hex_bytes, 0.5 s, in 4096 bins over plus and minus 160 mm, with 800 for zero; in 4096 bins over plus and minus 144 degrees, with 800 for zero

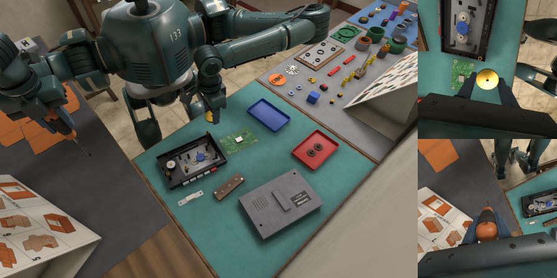R -381 426 343, -1 100 3, 91 0 41, 32. L -21 580 489, 1 100 0, -45 0 89, 47. Base. Camera 676, -4 83 56, 100 5 0

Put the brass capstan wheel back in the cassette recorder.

800800800800800800FEBBCE5567F6800800800A93800800800
